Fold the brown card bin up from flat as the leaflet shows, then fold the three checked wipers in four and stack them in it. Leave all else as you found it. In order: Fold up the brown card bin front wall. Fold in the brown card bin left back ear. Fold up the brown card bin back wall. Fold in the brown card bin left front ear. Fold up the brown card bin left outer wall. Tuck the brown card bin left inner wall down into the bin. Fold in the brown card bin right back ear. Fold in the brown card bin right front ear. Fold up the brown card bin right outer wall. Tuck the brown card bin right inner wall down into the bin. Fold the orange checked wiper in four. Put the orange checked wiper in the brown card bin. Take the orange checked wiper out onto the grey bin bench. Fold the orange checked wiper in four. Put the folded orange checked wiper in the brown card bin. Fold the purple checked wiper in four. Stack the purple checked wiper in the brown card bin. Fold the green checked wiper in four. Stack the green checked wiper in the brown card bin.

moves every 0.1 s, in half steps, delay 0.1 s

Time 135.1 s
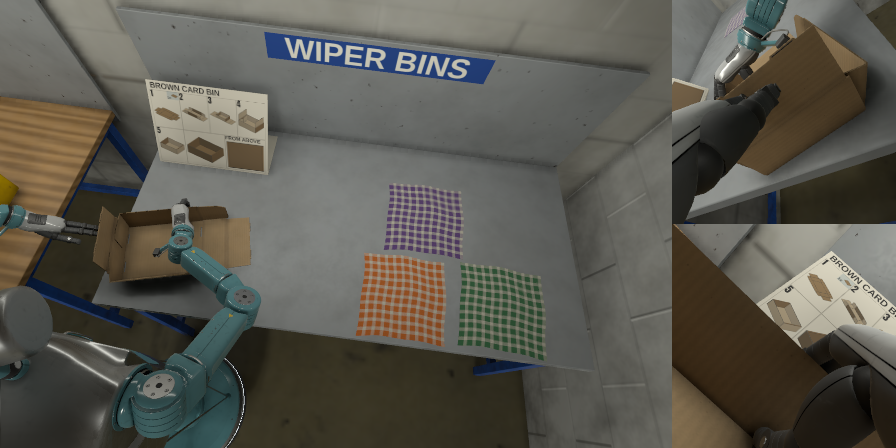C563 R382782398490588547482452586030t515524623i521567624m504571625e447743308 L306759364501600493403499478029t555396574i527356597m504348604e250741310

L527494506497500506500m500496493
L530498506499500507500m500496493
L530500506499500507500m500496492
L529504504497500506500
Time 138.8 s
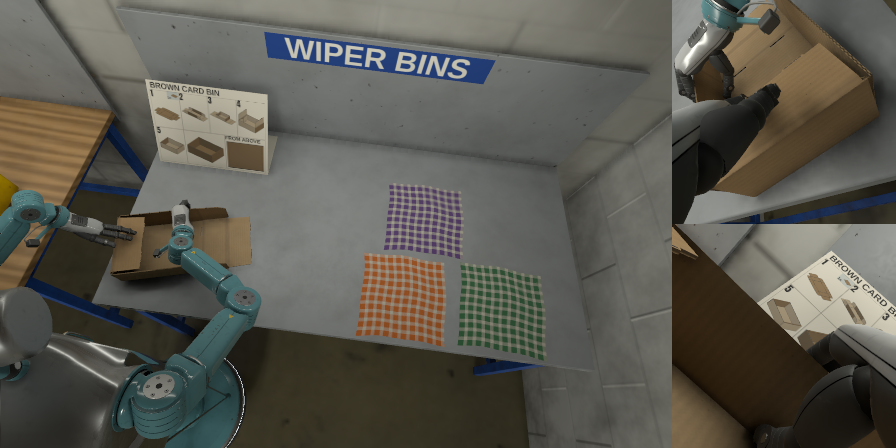C563 R382783398490588547482452586023t516526623i521561625m504567625e447744308 L323767365480597490405478477030t555396574i527356597m504345600e263743322

L487514496
L484510497m503510511
L484506497
L487502496
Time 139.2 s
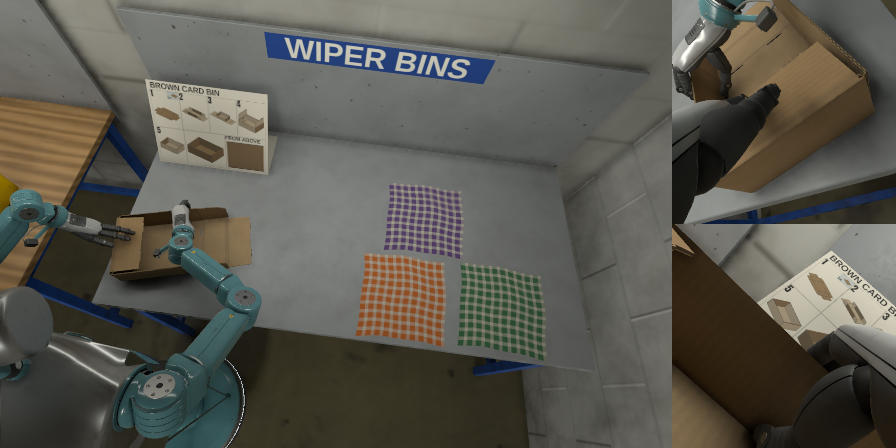C563 R382783398490588547482452586022t516527623i521561624m504567625e447744308 L321767365478597489406476478030t555396574i527356597m504346600e262743323

Rt500499501 L490500496m503511512
L493498496m503511511
L494496497
L496496499m504508508e498486511
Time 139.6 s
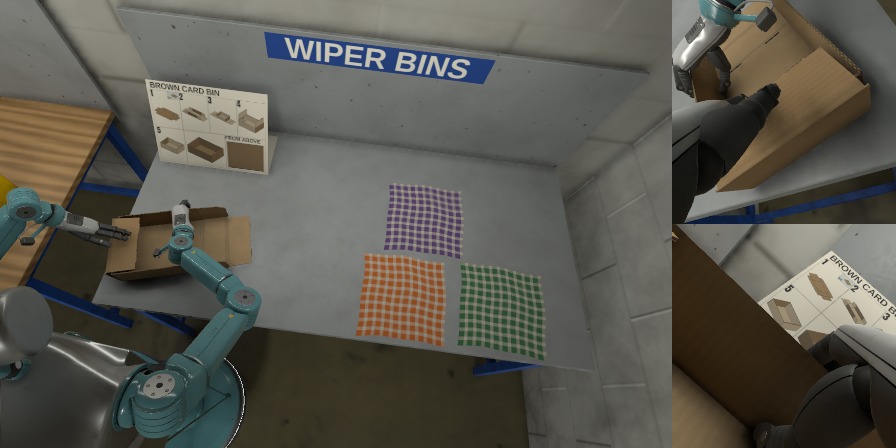C563 R382783398490588547482452586022t516527623i521561624m504567625e447744308 L320765365476596488406474478028t555396574i527356597m504350606e262742323

R500512503t500498501 L497496497e493482510
Rt499497501i500501500m500501500 L497498500m503506506e493484507
L497502500m502503503
Lm502501501
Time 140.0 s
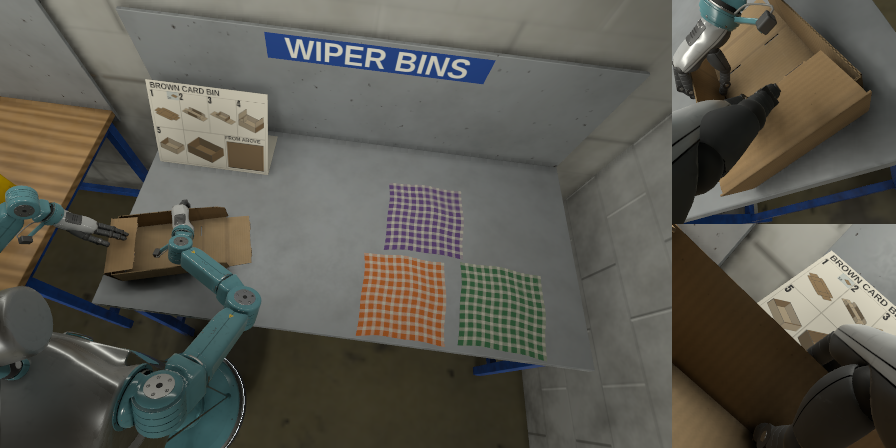C563 R382783398490588547482452586023t516527623i521562625m504568625e447743308 L320763365475596488406473478027t555396574i527356597m505353609e260739325

Lm502500500
Rt500498500i500499499m500499499 Lm502499499
Lm501499499
Lm501499499
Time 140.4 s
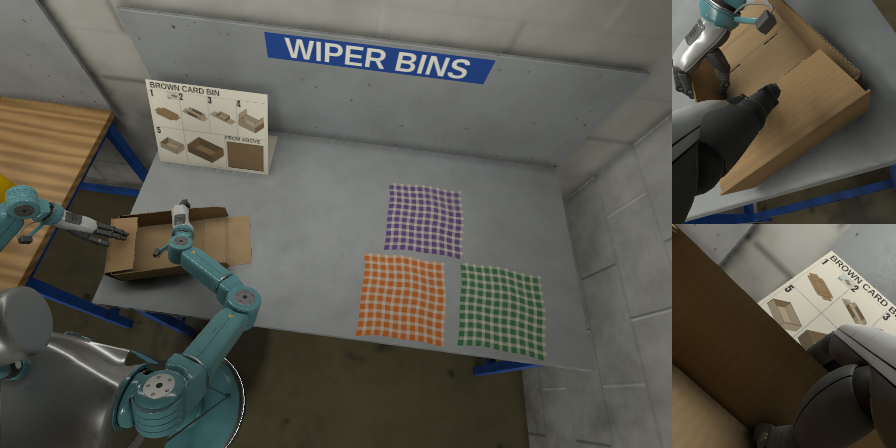C563 R382783398490588547482452586022t516527623i521562624m504567624e447744308 L320764364475596487406473478028t555396574i527356597m505351607e260739325

R501510501 Lm501499499
Lm501499499
R500512503 Lm500501501
L503502500m500501501
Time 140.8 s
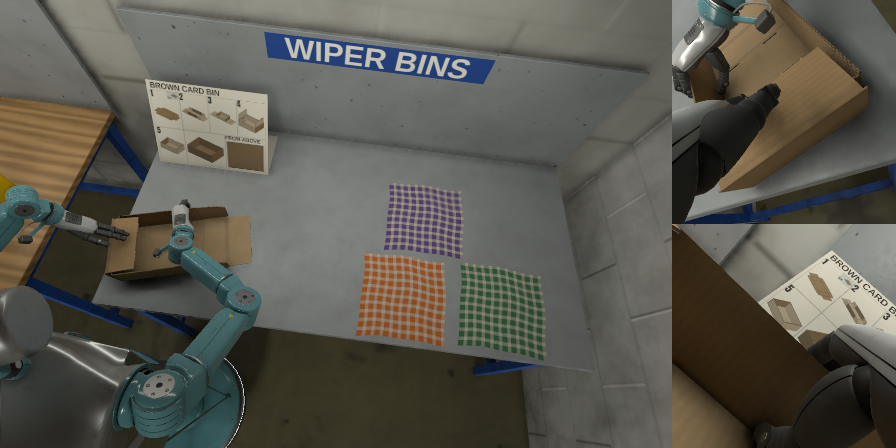C563 R382783398490588547482452586022t516527623i521562624m504567624e447744308 L319764364475596487406472479029t555396574i527356597m505349605e260739325

R501512501 L507502501m500501500
L511504502499500504500
L511504502497500506500m501499499
L511506502497502506500m501499499
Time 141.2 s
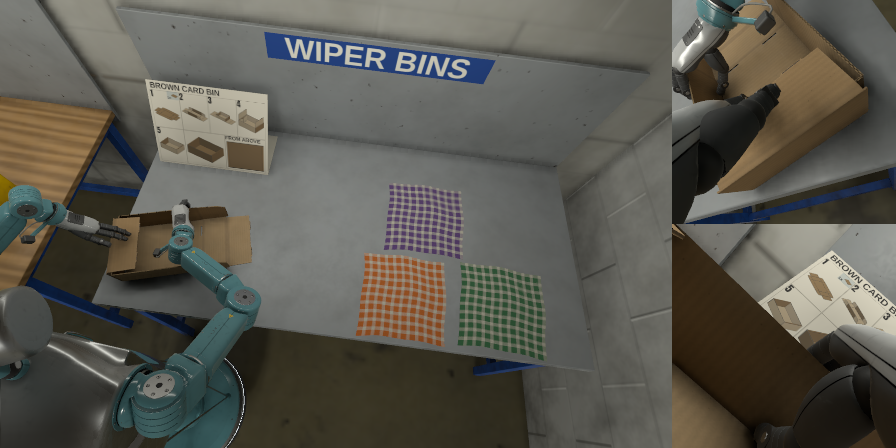C563 R382783398490588547482452586022t516527623i521562624m504567624e447744308 L321764364473595486407471479029t555396574i527356597m505349604e262739326

L509510502499502507500
L507512501498500509500m500499499e506494511
Rt499498501 L504514501496500510500e505490512
Rt499499501i500501501 L501516501496500510500e506492511
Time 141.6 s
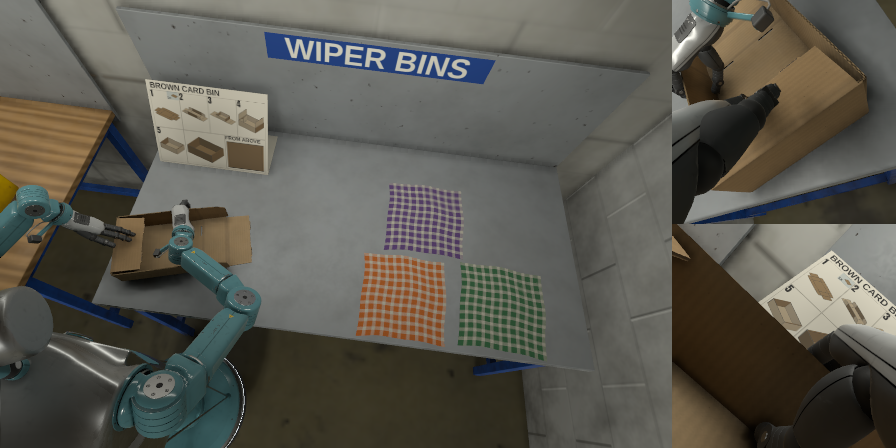C563 R382783398490588547482452586021t516528623i521562624m504567624e447744308 L323765365469594486408466479030t555396574i527356597m505345600e264738328

L499520501496500513500e508494510
R502510504 L499520501495500514500e509492514
R502510504 L499518501495502517500m500503504e511492515
Ri500499500 L496518502495502517500m500504505e512492514
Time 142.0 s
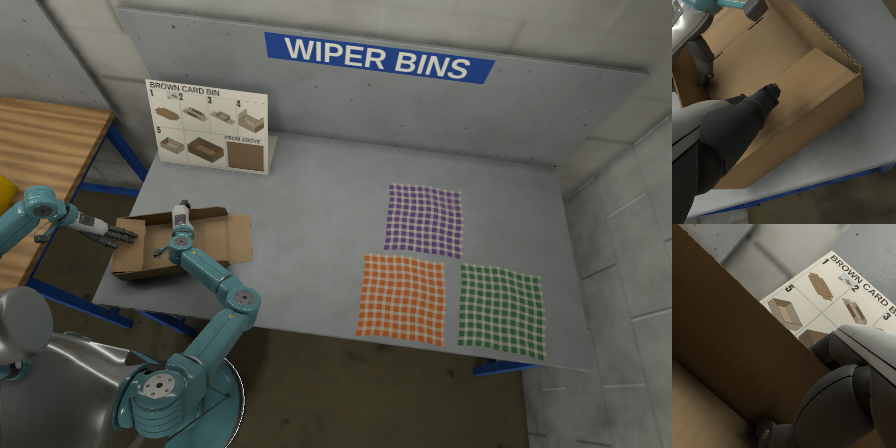C563 R382783398490588547482452586020t516530622i521563625m504567624e447744308 L323767365463592485411460480032t555396574i527356597m505343597e265736330

R502510504 L500502503500500497500e499502499
Lm499507509
Rt500499501i500497500m500498501 Lm499505506
hold
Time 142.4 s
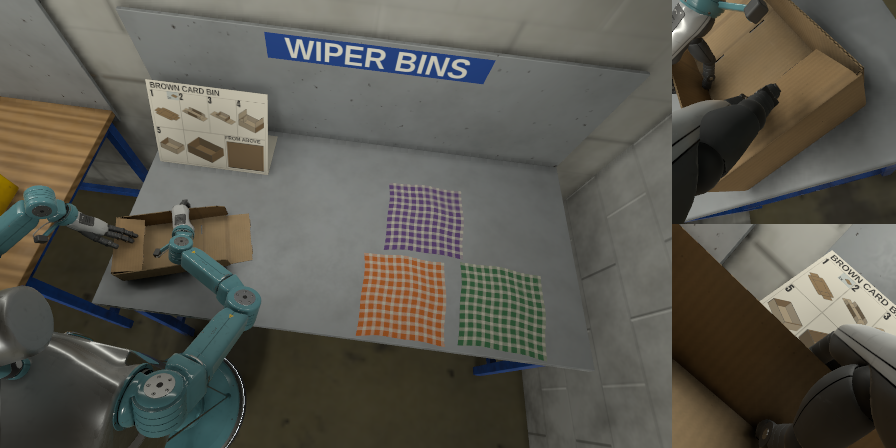C563 R382783398490588547482452586019t516530623i521562625m504567624e447744308 L323767365465593485409463480031t555396574i527356596m505345601e264737330

Rm500498500 Lm499503503
Rt499500500m500498499 L497502500m499504504
R501512501
Rt499498501i500499500 L499496499m500505505
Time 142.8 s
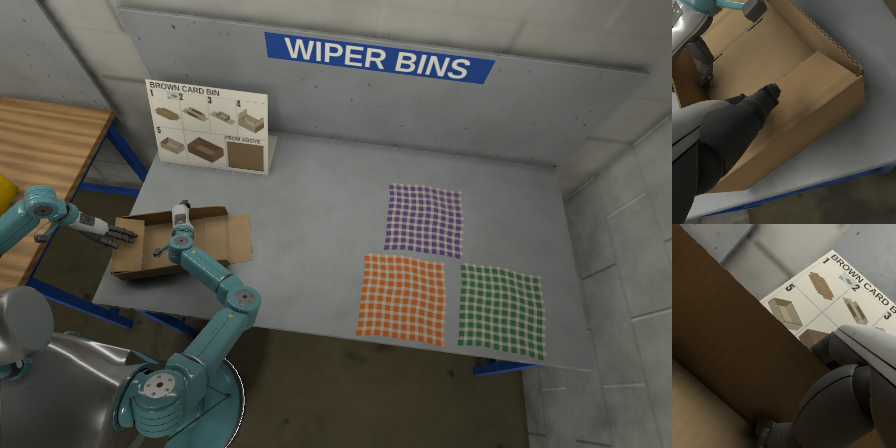C563 R382783398490588546482453586017t516530623i521561625m504564624e447744308 L323767365465592485410462480030t555396574i527356596m504346602e264736330

Rt499497501i500501500m500501501 L497484497500498497500
Rt499496501 L490472496501498490500
R503512503t499495501 L484466494502498486500
L477472493503498481500m501503503
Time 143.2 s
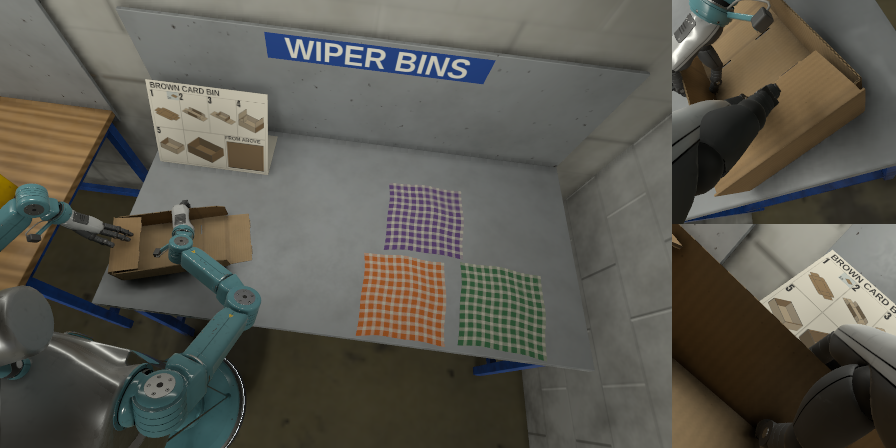C563 R382783398490588547482452586019t516530623i521562625m504565625e447744308 L321761364471595486408468478028t555396574i527356596m503350605e260735328

L466488490506500476500
Rt499495502 L453498490509502473500
L440502492507502471500m501500500
Rm500501500 L440504495508502470500m501499499
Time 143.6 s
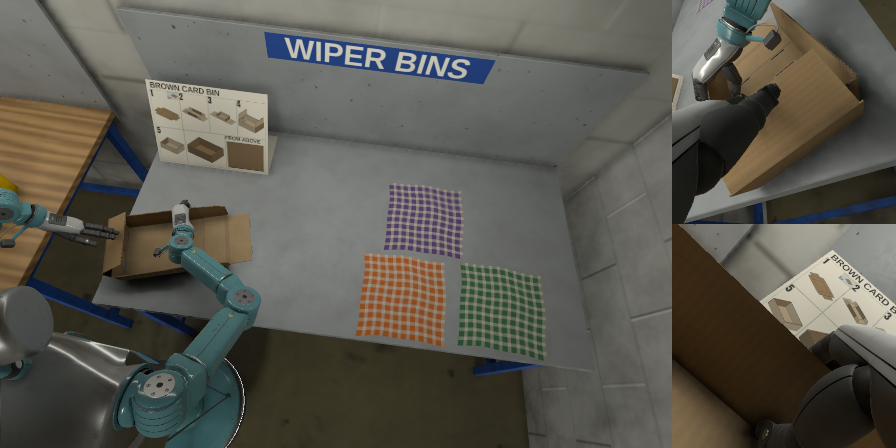C563 R382783398490588547482452586019t516530623i521562625m504565625e447744308 L312760362491599491403489477028t555396574i527356596m504351606e246731314

R501514501t499494501 L449506497508502470500m501498498
L459508498508502470500m500496496
L465512500508502470500
Ri500500501 L469514499508502470500m499497497
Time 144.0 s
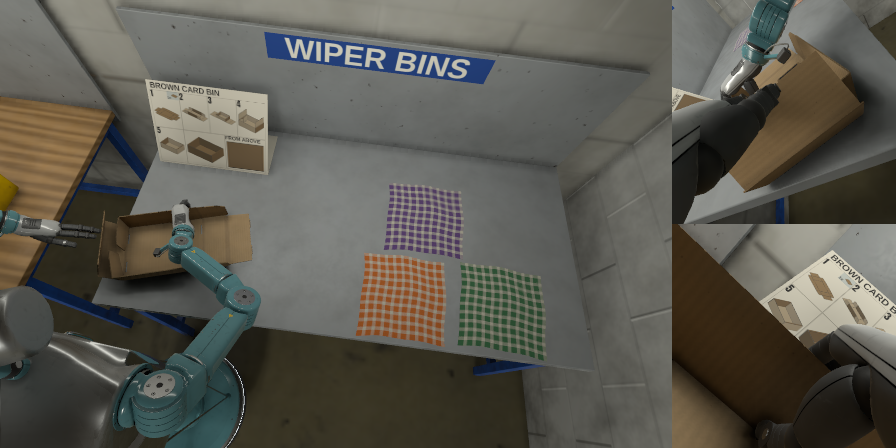C563 R382783399490588547482452586020t516530623i521562625m504566625e447744308 L304761361514599498403513479029t555396574i527356596m505348603e237726300

L472516499508502470500
L476516500508502470500
Ri500499499 L482516500508502470500
L489514501507502471500
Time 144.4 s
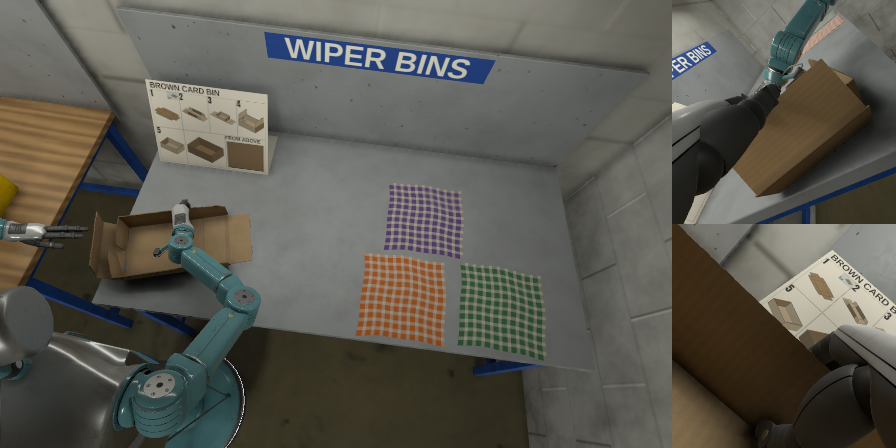C563 R382783399490588547482452586020t516529623i521564626m504566625e447744308 L299764361537593505409537482030t555396574i527356596m504347602e240736291

L496512502507500471500
L502510504506500470500
Ri500499500 L506510505507500468500
Rt499496502 L510508509507502468500
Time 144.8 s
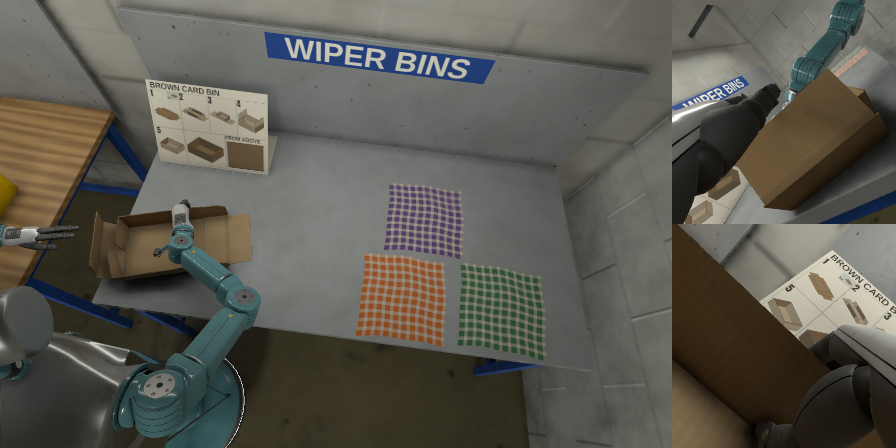C563 R382783399490588547482452586020t516529623i521563625m504566625e447744308 L300765362558581509420558485030t555396574i527356596m504347602e246746287

Ri500498500m500499500 L516508512506502470500
L519508512506500473500
Rt499495501 L517506508505500480500
Ri500499500 L512504505504500487500
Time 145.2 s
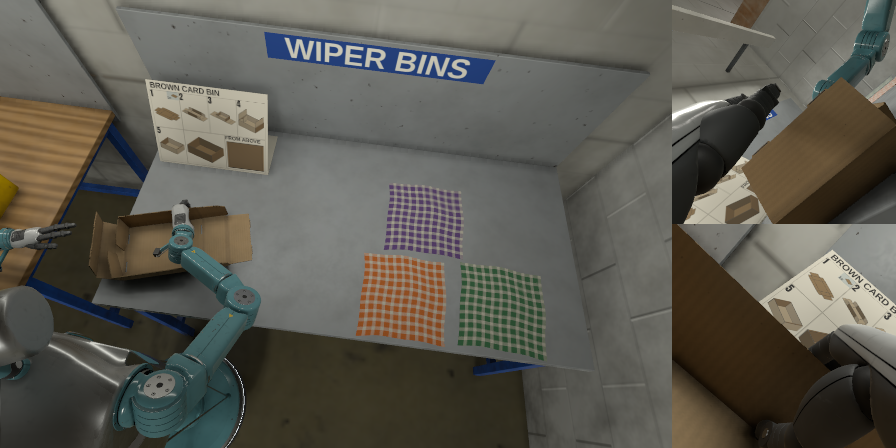C563 R382783398490588546482453586019t516530623i521563625m504565625e447744308 L304766364573568512433574488030t555396574i527356596m504347602e253753289

hold
R503512500m500501500
L500500503
R501514501
hold
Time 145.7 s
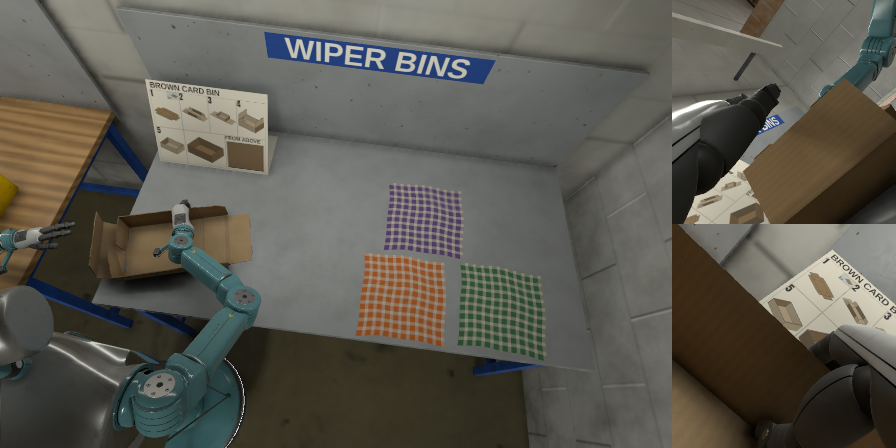C563 R382783399490588547482452586020t516529623i521563626m504566625e447744308 L305766364574566513435575489030t555396574i527356596m504347602e254754289

hold
Lt504501501i500502503m500500501
Lt519518511i498510511m500507507
Lt522547529i496523520m500519515
Lt501576544i495532523m500534520
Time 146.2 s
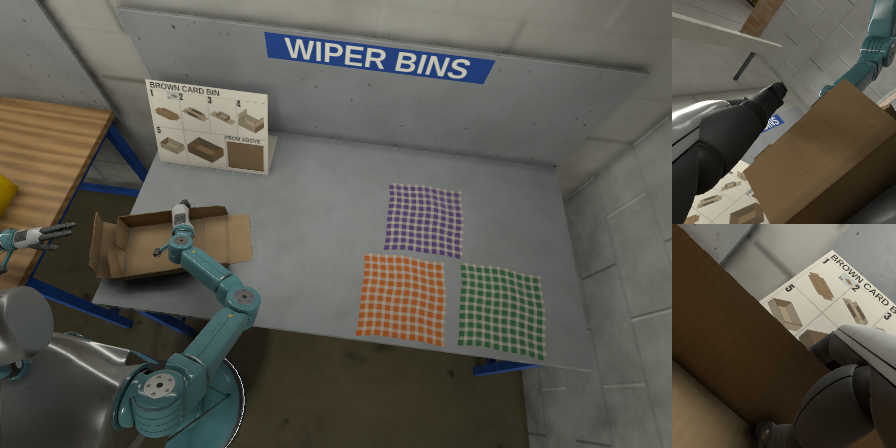C563 R382783399490588547482452586020t516529623i521563626m504566625e447744308 L305766364574566513435575489037t571411584i525365607m504354609e254754289

Lt458592541i496524515m500536516
Lt446574524i498513507
Lt456546507i499509504m500516504
Lt475522497m500507501
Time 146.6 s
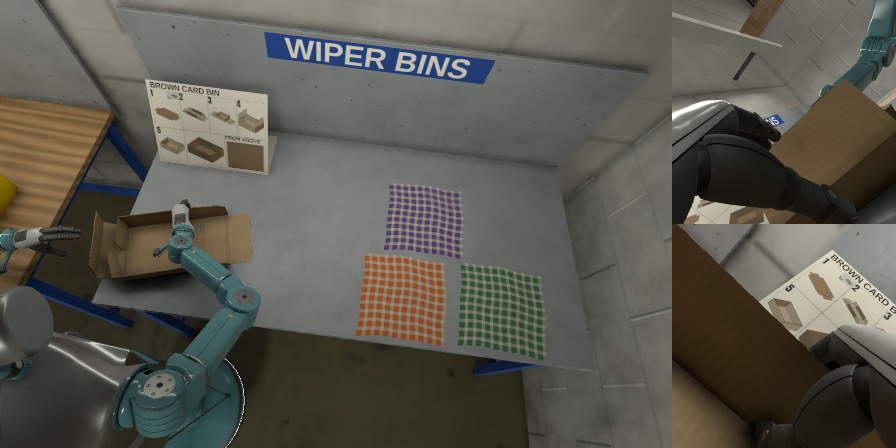C563 R382783399490588547482452586020t516529623i521563626m504566625e447744308 L305766364574566513435575489096t528503626i521390622m504389625e254754289

Lt487509497
hold
hold
Lt499501500
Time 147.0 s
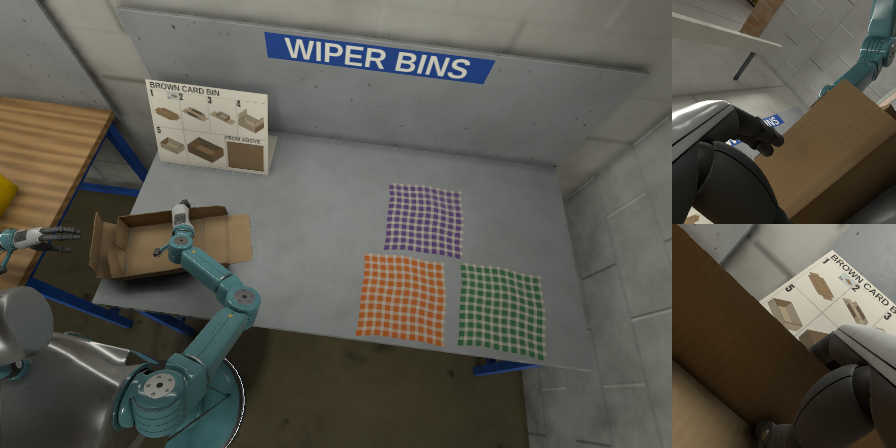C563 R382783399490588547482452586020t516529623i521563626m504566625e447744308 L305766364574566513435575489096t515512623i521394624m504393625e254754289

hold
hold
hold
L504502501499500499500t500499501i500501501m500502500
L509504502500500497500t500497501i500504501m500503500
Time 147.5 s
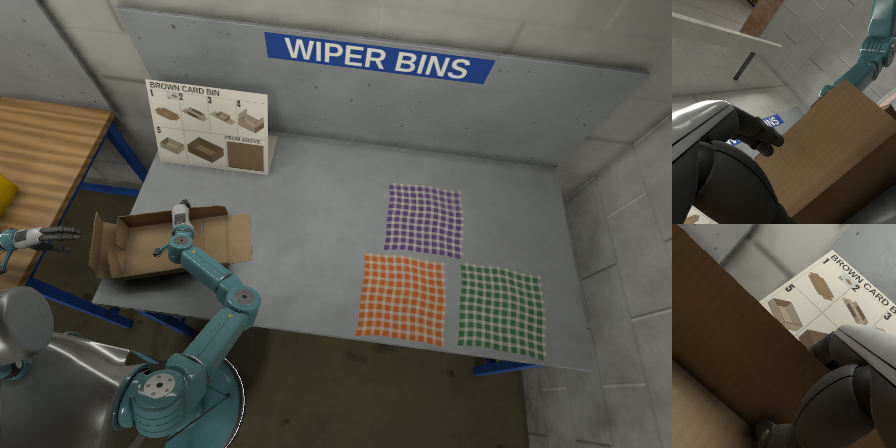C563 R382783399490588547482452586020t516529623i521563626m504566625e447744308 L305766364574566513435575489096t515512623i521394624m504393625e254755289

L513506504501500496500t500497501i500506502m500501500
L516508506500500494500t500495501i500501500m500502500
L519508506500500494500t500497501i500499499m500501500
L520506505500500494500t500491502i501500500m500503500
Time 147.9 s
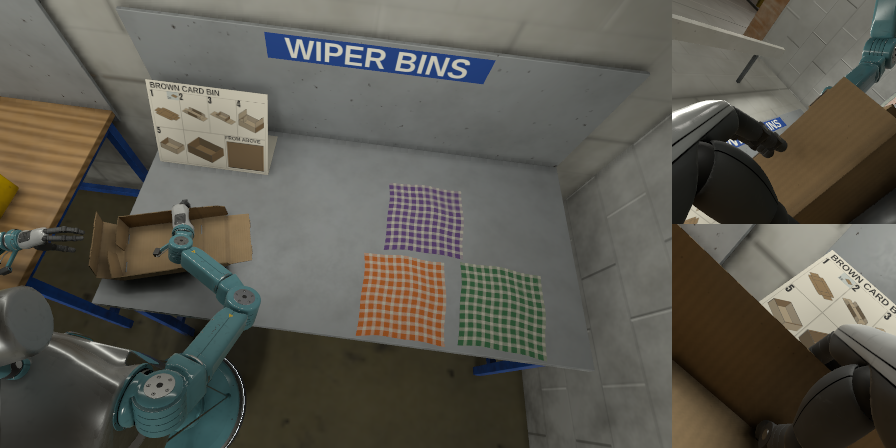C563 R382783399490588547482452586020t516529623i521563626m504566625e447744308 L308767365577563513438578489094t515508624i521401626m504396625e256757290

L520506505501500496500t500498500i500497499
L519506506501500496500t500497500i500501499m500505500
L519506506t500499499i500503499m500505500
L520506505500500497500t500497499i500505498m500507500
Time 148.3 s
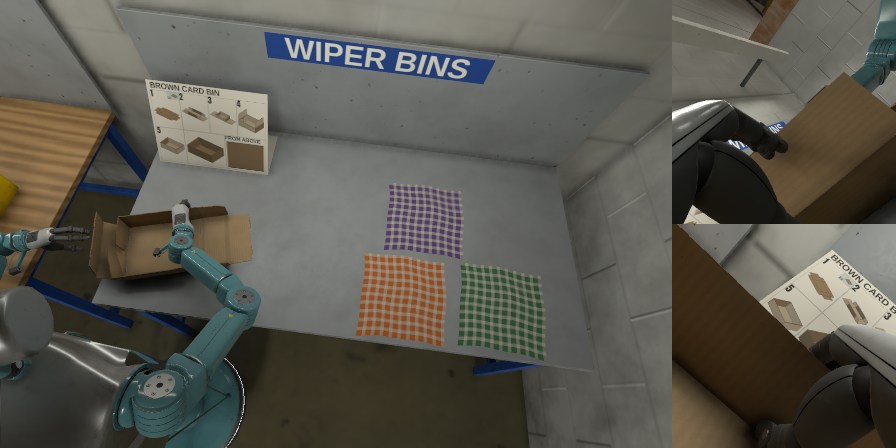C563 R382783399490588547482452586020t516529623i521563626m504566625e447744308 L312768365579560513441580489086t515503625i521404627m504400625e259759290

L521506503i500503498
L520506505t500496500i500504499m500505500
L522504506t500494500m500505500
L522504506t500494500i500505500m500505500
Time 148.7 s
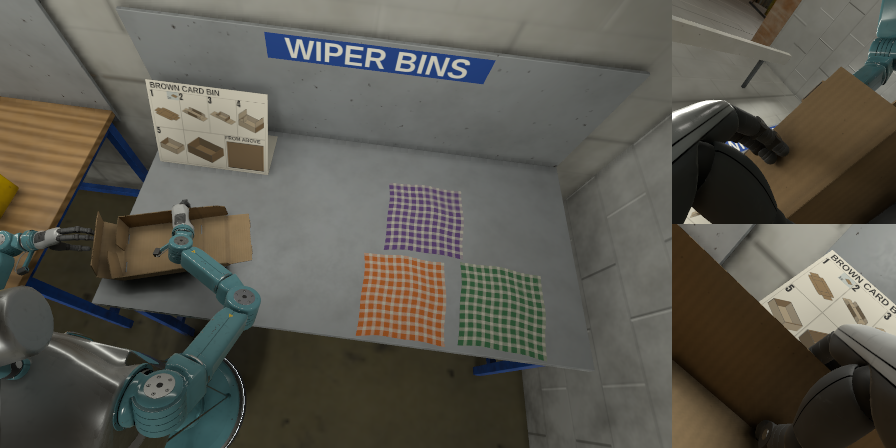C563 R382783399490588547482452586020t516529623i521563626m504566625e447744308 L317769366579559513441580490077t515500624i521409626m504406625e261760291

L523502504t500495500m500505500
L524502506t500495500i500503500m500505500
L527500506500500503500t500498500i501500500m500501500e502498507
L527498506499500504500t500492500i500505500m500502500
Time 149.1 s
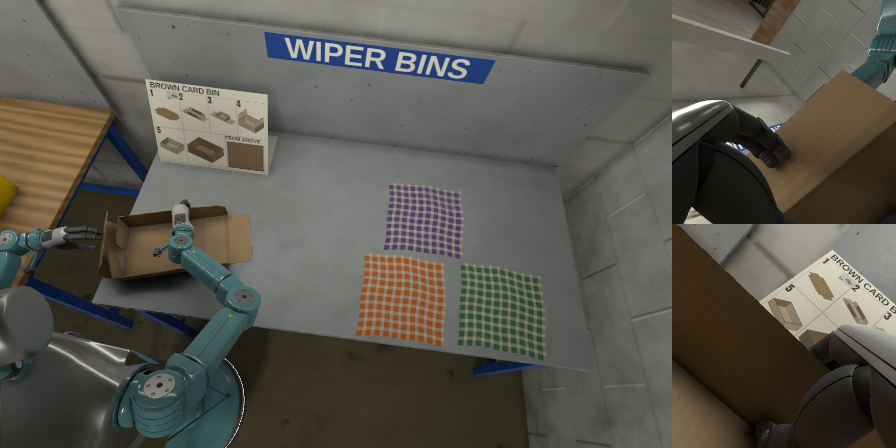C563 R382783399490588547482452586020t516529623i521563626m504566625e447744308 L322769367579560513441580490066t515493624i521414626m505411625e263761292

L524496506499500507500t500484500i500510500m500505500
L526496507499500507500t500483499i500511500m500506500
L526492507498500509500t500503500i500499500m500503500
L527490506496500513500i500494500
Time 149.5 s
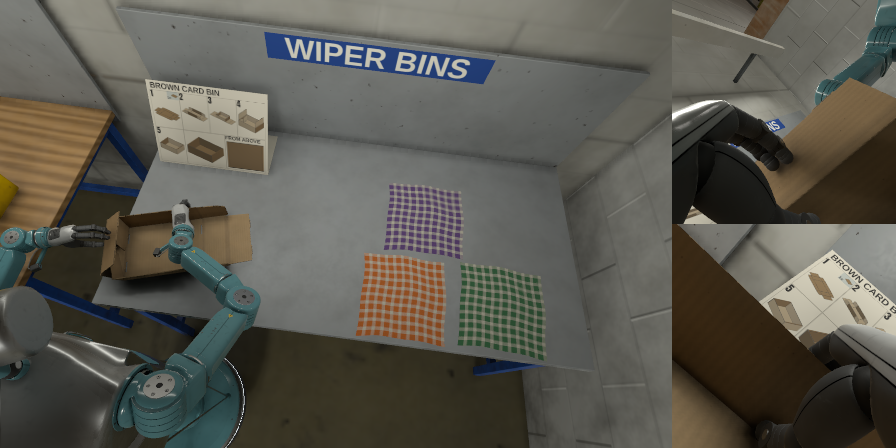C563 R382783399490588547482452586020t516529623i521563626m504566625e447744308 L327768368576564512437577489045t515479624i521422626m505416625e262760294

L527488506497500516500i500492499
L527492506498500517500
L529496507498500517500i500499500
L529496507497500519500i500501500m499499500
